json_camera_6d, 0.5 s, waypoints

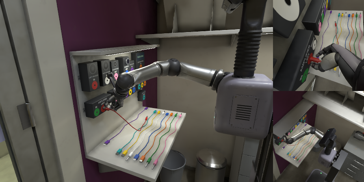R -145 84 805, -78 60 20, 46 32 83, 13, tips 12 22 104, 13 58 105, 5 36 59, -8 34 54. Base. Camera 534, -4 -95 -30
{"arm": {"position": [-0.145, 0.084, 0.805], "rotation": [-0.429, -0.736, 0.524, 0.458, 0.323, 0.828], "gripper": 0.013, "thumb": [0.012, 0.022, 0.104], "index": [0.013, 0.058, 0.105], "middle": [0.005, 0.036, 0.059], "ring": [-0.008, 0.034, 0.054]}, "base": [0.000, 0.000, 0.000]}

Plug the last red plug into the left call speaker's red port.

{"arm": {"position": [-0.113, 0.044, 0.816], "rotation": [-0.599, -0.705, 0.380, 0.406, 0.142, 0.903], "gripper": 0.008, "thumb": [0.012, 0.025, 0.104], "index": [0.013, 0.054, 0.105], "middle": [0.005, 0.036, 0.062], "ring": [-0.008, 0.034, 0.055]}, "base": [0.000, 0.000, 0.000]}
